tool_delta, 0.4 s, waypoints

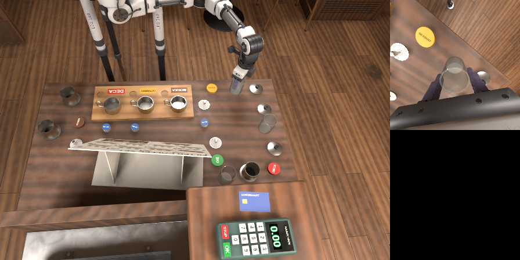R 262 896 692, 1 100 0, 57 -1 82, 57. Base. Camera 973, 7 89 45, 100 -7 0

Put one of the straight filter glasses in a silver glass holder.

R568418447500500503496
